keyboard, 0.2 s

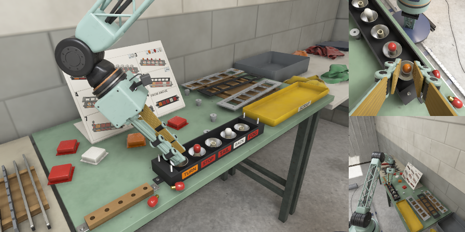R -17 388 529, 59 81 -3, -5 0 -100, 29. Base. Camera 444, -2 46 89, 100 5 0

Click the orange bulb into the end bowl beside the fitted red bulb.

> d2 s1 i1 j7
